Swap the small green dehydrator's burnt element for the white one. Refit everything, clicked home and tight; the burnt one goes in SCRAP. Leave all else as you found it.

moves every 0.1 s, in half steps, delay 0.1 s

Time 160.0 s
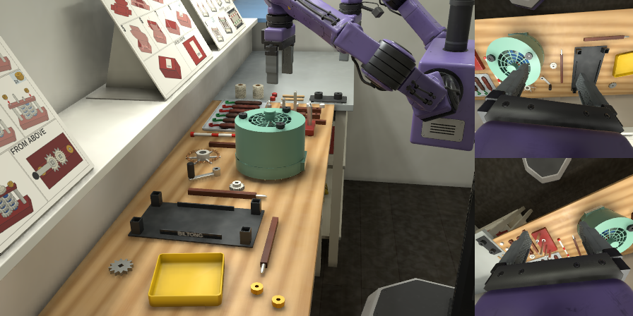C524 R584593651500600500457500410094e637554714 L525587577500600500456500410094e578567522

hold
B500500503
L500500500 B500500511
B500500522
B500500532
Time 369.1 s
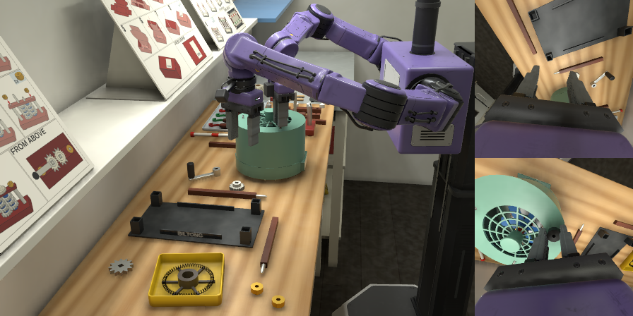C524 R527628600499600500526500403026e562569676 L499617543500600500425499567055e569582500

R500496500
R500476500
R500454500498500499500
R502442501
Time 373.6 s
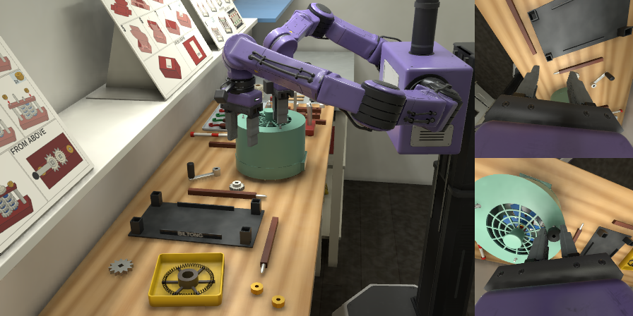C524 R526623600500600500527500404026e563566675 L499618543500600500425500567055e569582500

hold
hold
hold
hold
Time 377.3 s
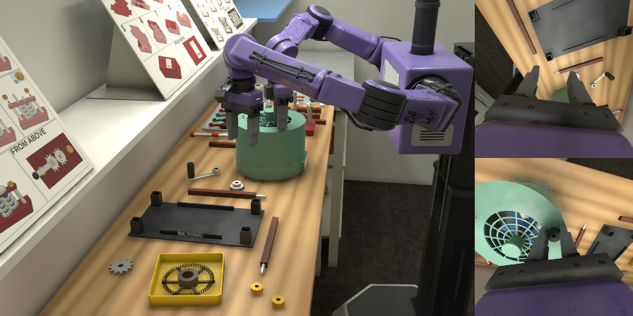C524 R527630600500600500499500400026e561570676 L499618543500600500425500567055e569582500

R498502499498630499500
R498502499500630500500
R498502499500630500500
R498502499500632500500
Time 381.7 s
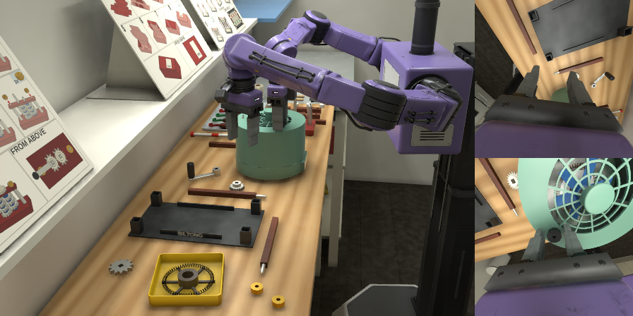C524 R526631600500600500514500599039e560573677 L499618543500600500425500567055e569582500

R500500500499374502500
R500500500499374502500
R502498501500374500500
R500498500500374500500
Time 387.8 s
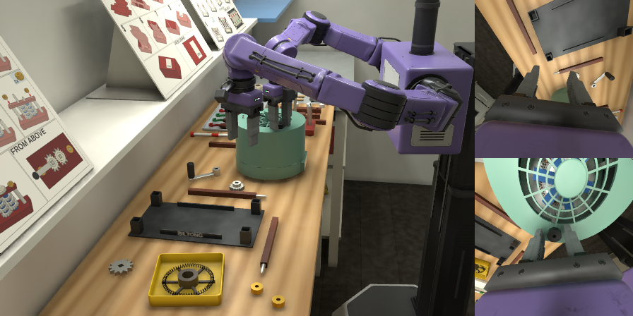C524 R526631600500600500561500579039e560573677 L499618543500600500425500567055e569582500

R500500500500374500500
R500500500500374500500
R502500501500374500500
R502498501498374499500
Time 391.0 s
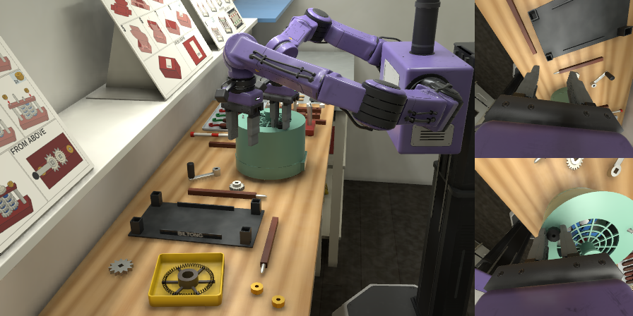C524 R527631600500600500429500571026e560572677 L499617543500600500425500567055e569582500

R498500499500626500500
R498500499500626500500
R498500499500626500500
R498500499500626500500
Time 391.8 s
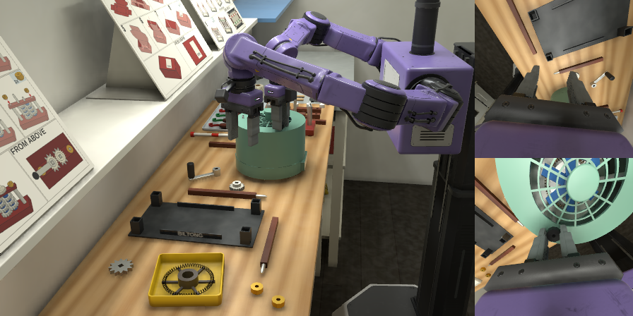C524 R527631600500600500577500564026e559575677 L499618543500600500425500567055e569582500

R497500501500626500500
R497500501500626500500
R497500501500626500500
R499500502500628500500
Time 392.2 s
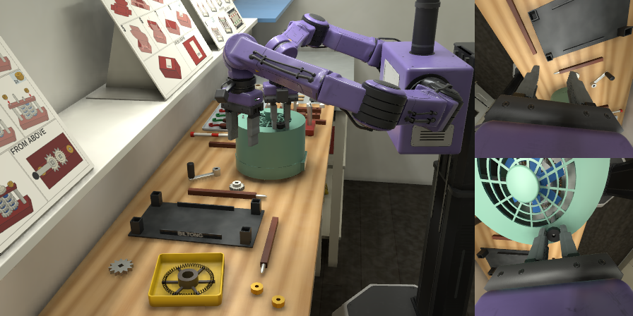C524 R527631600500600500599500485026e558576678 L499618543500600500425500567055e569582500

R499500502500602500500
R499500502500558500500
hold
hold
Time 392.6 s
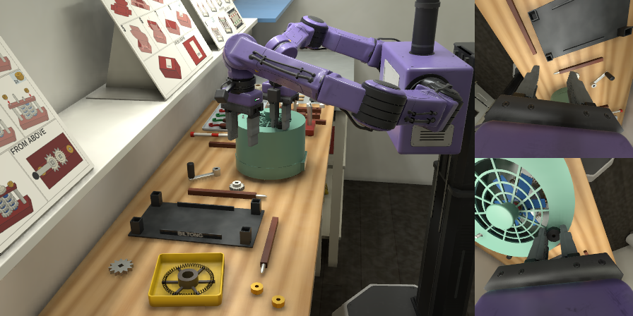C524 R527631600500600500582500442026e558578678 L499618543500600500425500567055e569582500

hold
R499500502500500500513
hold
hold
hold
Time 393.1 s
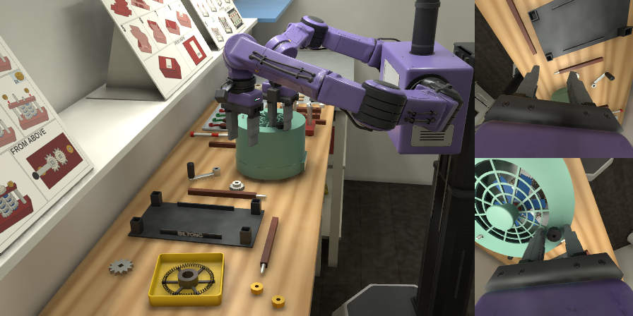C524 R526631600500600500582500442039e558578678 L499618543500600500425500567055e569582500

R501500498500490500500
R501500498500450500500
R500500500500406500500
R502500501500378500500
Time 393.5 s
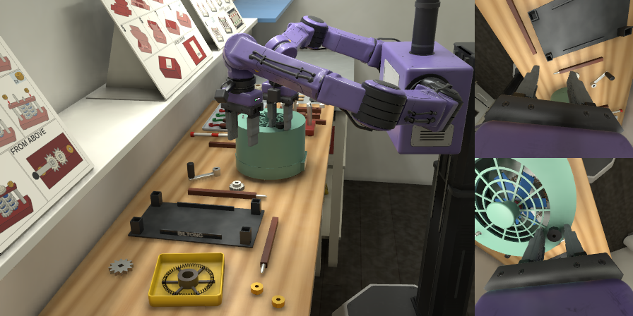C524 R526631600500600500591500459039e558577678 L499618543500600500425500567055e569582500

R502500501500368500500
R502498501500366500500
R500498500500368500500
R500500500499368502500
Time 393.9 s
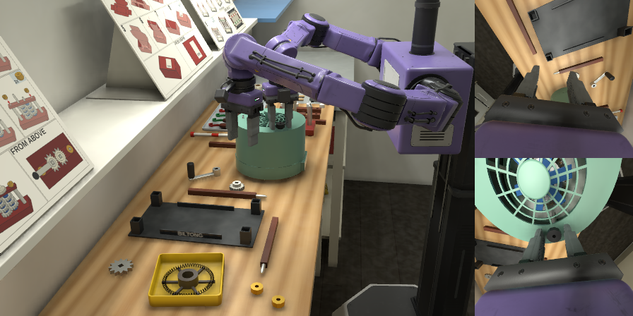C524 R527631600500600500590500543039e559575677 L499618543500600500425500567055e569582500

R500500500500368500500
R500500500500368500500
R500500500500368500500
R500500500500368500500
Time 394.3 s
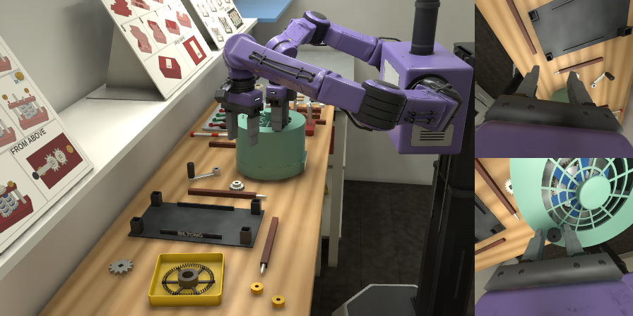C524 R526631600500600500525500597039e560574677 L499618543500600500425500567055e569582500

R500500500500366500500
R500500500500368500500
R502500501500368500500
R502498501498368499500
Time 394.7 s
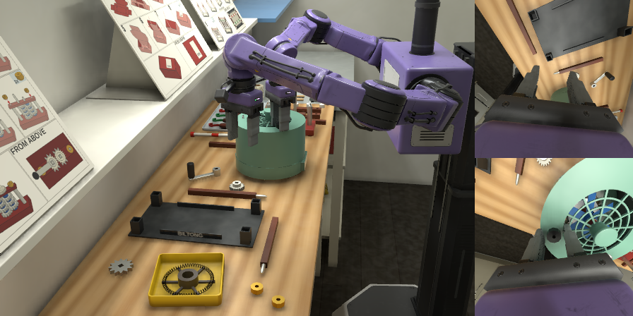C524 R526631600500600500441500581039e560572677 L499618543500600500425500567055e569582500

R500498500498368499500
R499500502500368500500
R500500500500368500500
R500500500500366500500
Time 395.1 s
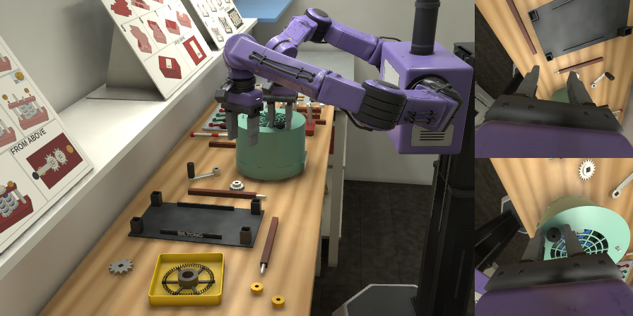C524 R527631600500600500400500506039e561571677 L499618543500600500425500567055e569582500

R500500500500376500500
R500500500500416500500
R500500500500462500461
hold
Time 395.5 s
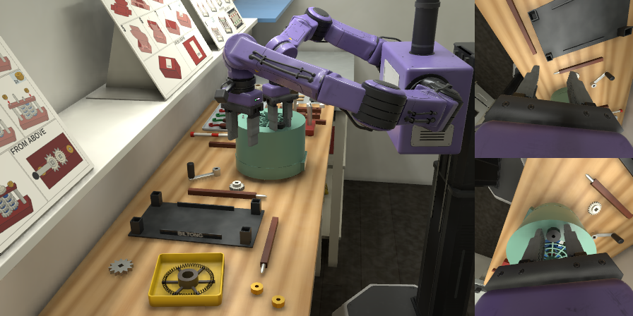C524 R527631600500600500419500441039e561571676 L499618543500600500425500567055e569582500

hold
hold
R500500500500508500500
R500500500500548500500
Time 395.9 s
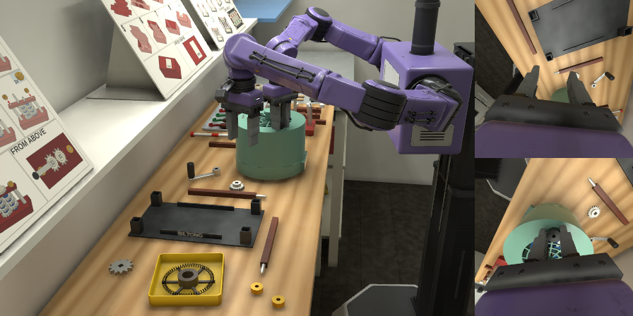C524 R527631600500600500420500440025e561571676 L499618543500600500425500567055e569582500

R500500500500592500500
R500500500500620500500
R500500500500628500500
R500500500500628500500
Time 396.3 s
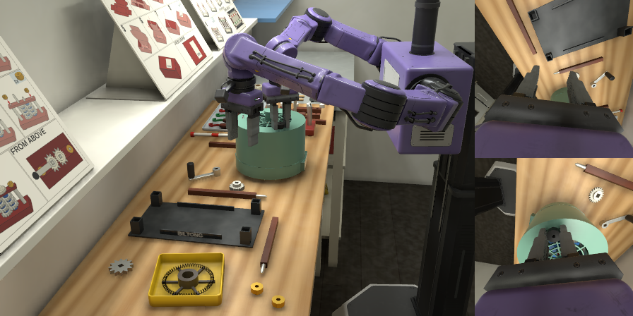C524 R527631600500600500400500495025e560572677 L499618543500600500425500567055e569582500

R500500500500628500500
R500500500500628500500
R500500500500630500500
R500500500500630500500
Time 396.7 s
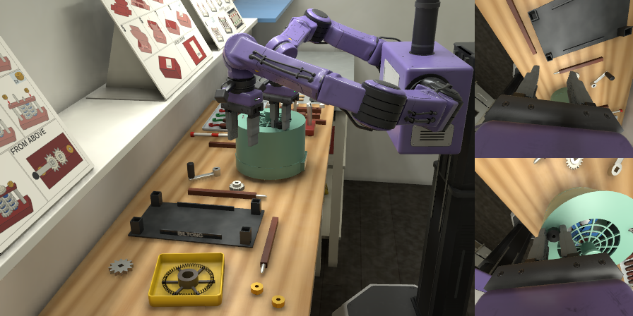C524 R527631600500600500431500572025e560573677 L499618543500600500425500567055e569582500

R500500500500628500500
R500500500500628500500
R500500500500628500500
R500500500500630500500
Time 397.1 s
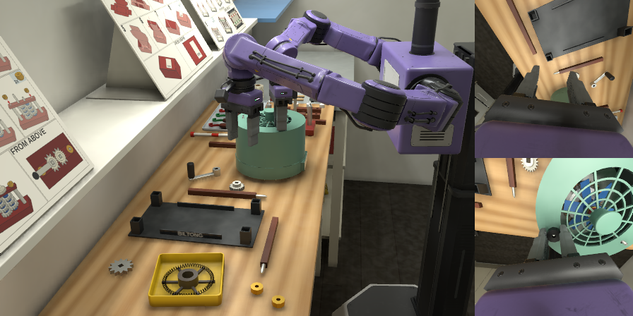C524 R527631600500600500509500600025e559574677 L499618543500600500425500567055e569582500

R500500500500630500500e501498498
R500500500500628500500
R500500500500628500500
R500500500500628500500
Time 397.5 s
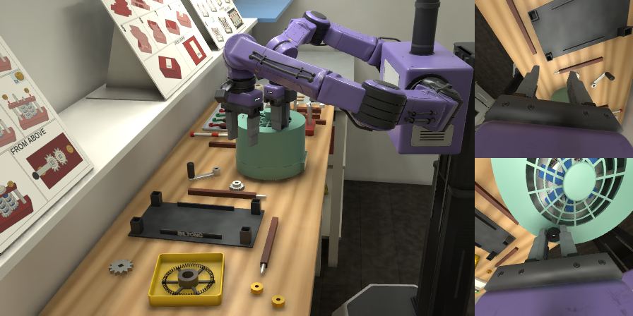C524 R527631600500600500581500559025e559574677 L499618543500600500425500567055e569582500

R500500500500630500500
R500500500500630500500
R500500500500624500500
R500500500500584500500
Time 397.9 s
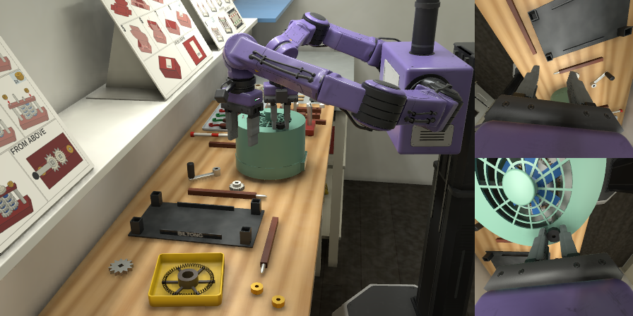C524 R527631600500600500598500479026e559576677 L499618543500600500425500567055e569582500

R499500502500542500500
hold
hold
hold
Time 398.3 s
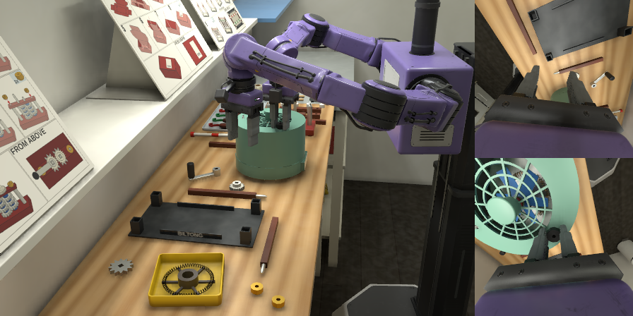C524 R527631600500600500589500454026e559576678 L499618543500600500425500567055e569582500

hold
R500498500500516500500
R500498500500528500500
R500498500500526500500
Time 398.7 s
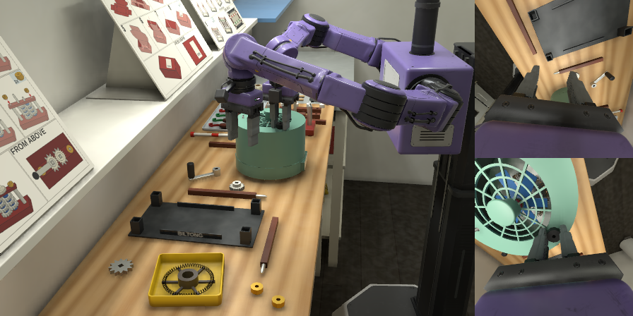C524 R527631600500600500584500446026e559576677 L499618543500600500425500567055e569582500

hold
hold
hold
hold
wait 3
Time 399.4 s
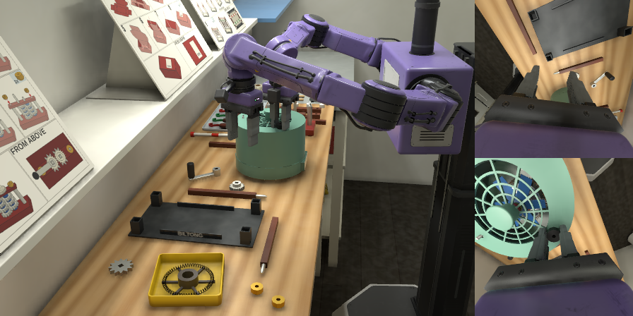C524 R527631600500600500582500442025e559576677 L499618543500600500425500567055e569582500

R499498502500502500515
hold
hold
hold
R501484504500490500500
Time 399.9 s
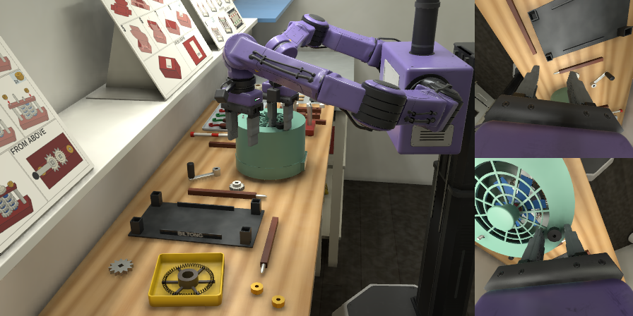C524 R526631600500600500581500441040e559576678 L499618543500600500425500567055e569582500

R502458513500474500500
R503442539500448500500
R505446576500418500500
R507464606500400500500
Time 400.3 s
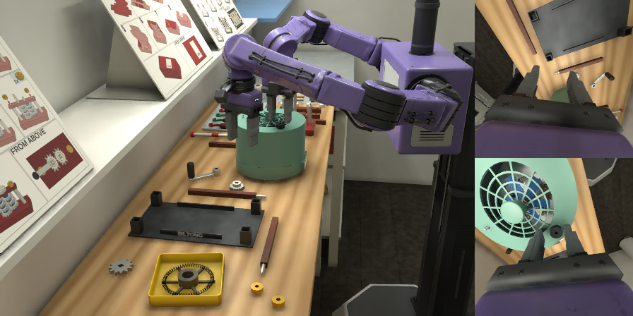C524 R527623605500600500592500462040e562571684 L499618543500600501425500567055e569582500

R508482623501394498500
R506498627501396498500
R506512627501400498500
R507522625500402500500
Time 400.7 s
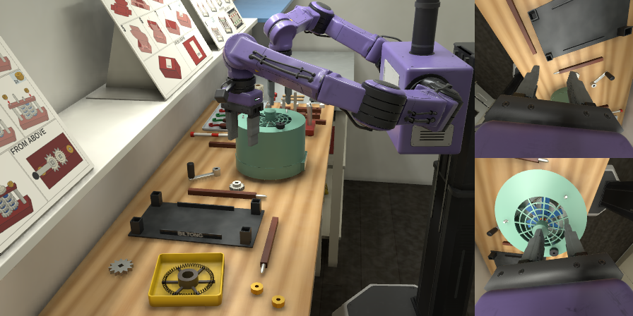C524 R528620628500600499596500529040e569570704 L499618543500600500425500567055e569582500

R506530623502400501500
R503542618502398501500
R500560610503394499500
R497580592503392499500
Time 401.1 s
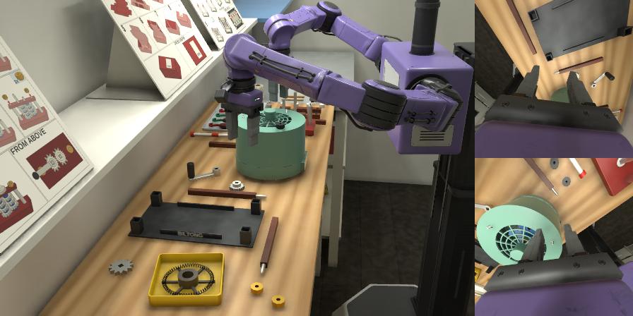C524 R529627651499600499557501582040e579574721 L499617543500600500425500567055e569582500

R491600569502394501500
R487612550502396501500
R486618540502400501500
R487610531500410500500
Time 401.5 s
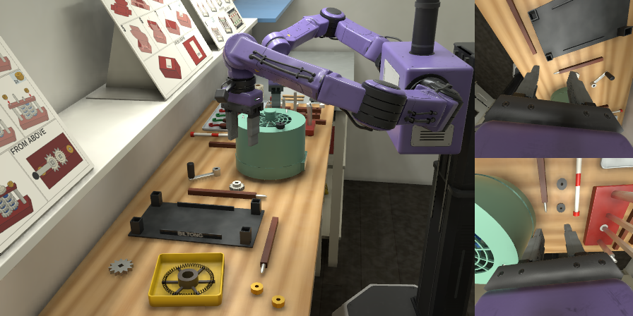C524 R527646664500600500490500600040e582581726 L499618543500600500425500567055e569582500

R490596524500422500500
R492568516500444500500
R495536509
R497510501499492502500
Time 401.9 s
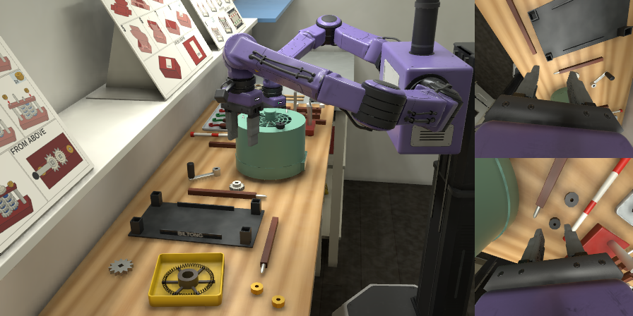C524 R525663668501600500447500585040e580586727 L499618543500600500425500567055e569582500

R500500500
hold
R500500500
R498514499500498500500
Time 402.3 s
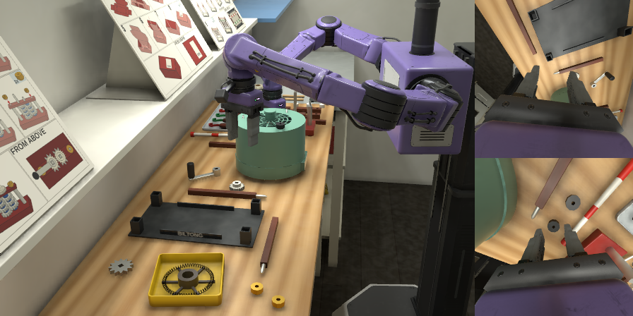C524 R525663668500600500446500584040e581586727 L499618543500600500425500567055e569582500

R499530497
R499540497
R500540500
R500528500
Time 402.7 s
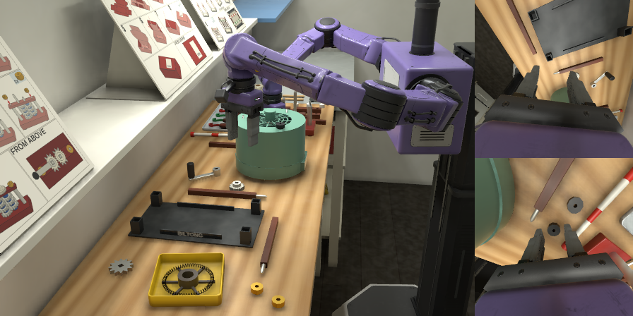C524 R525669668500600500445500583040e579589726 L499618543500600500425500567055e569582500

R502514501500498500460
R500504500
hold
hold
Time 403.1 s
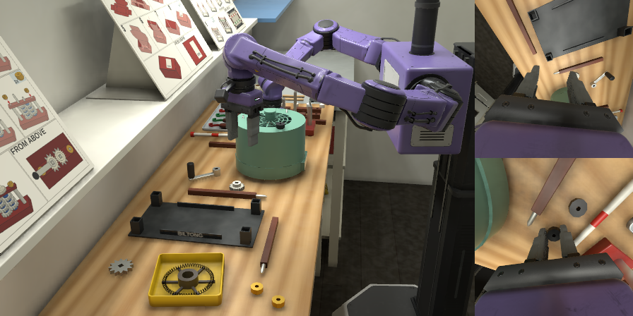C524 R525672668500600500444500583026e579589726 L499618543500600500425500567055e569582500

R500496500
R500472500500498500500
R497444497500488500500
R487418489500454500500
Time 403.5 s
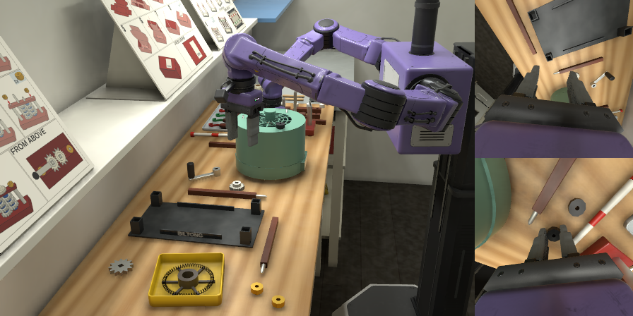C524 R525667668500600500442500581026e579587726 L499618543500600500425500567055e569582500

R478404479500420500500
R464398468500398500500
R456400461500394500500
R452404456500392500500
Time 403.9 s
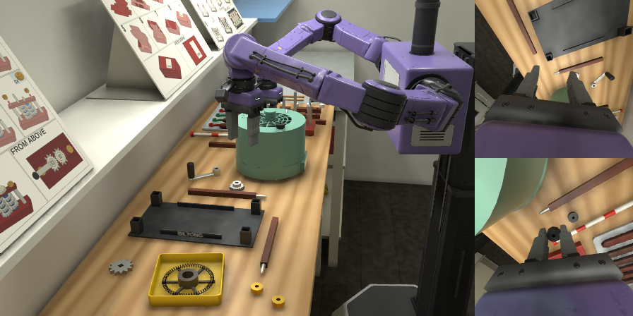C524 R519648662500600500406500535026e577578721 L499618543500600500425500567055e569582500

R451408451500392500500
R452412445500390500500
R452418437500388500500
R456432421500388500500
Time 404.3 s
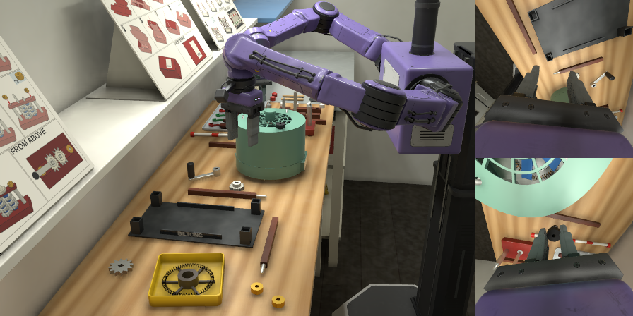C524 R509631652500600500407500464026e571570708 L499618543500600500425500567055e569582500

R460444408499388502500
R467456401499392502500
R471464401499398502500
R475474413499412502500
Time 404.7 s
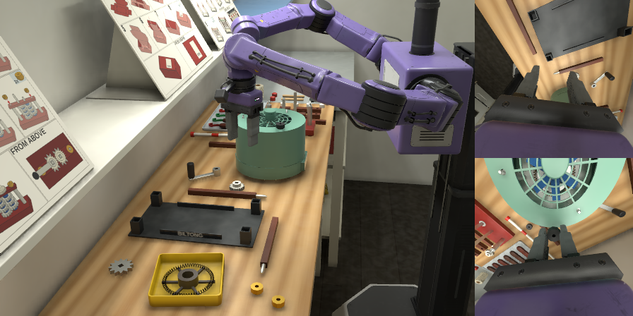C524 R502622634501600500454500411026e565567690 L499618543500600500425500567055e569582500

R480482429499428502500
R489490458500458500500
R495496483500482500500
hold
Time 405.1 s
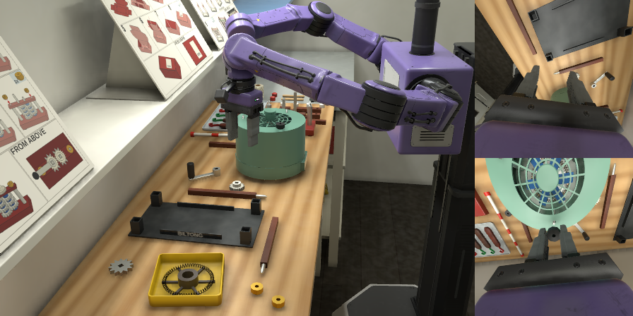C524 R500619624500600500485500401026e563567679 L499618543500600500425500567055e569582500

hold
hold
hold
hold
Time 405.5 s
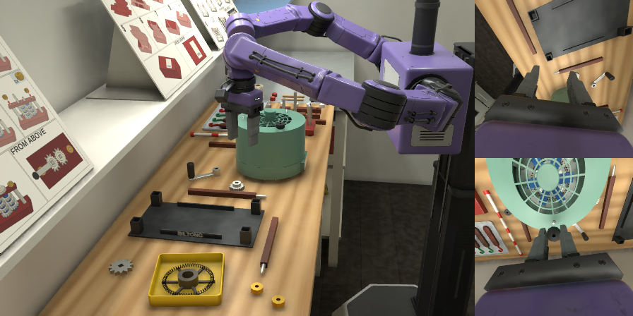C524 R499619624500600500485500401026e563567679 L499618543500600500425500567055e569582500

R500502500
hold
hold
hold
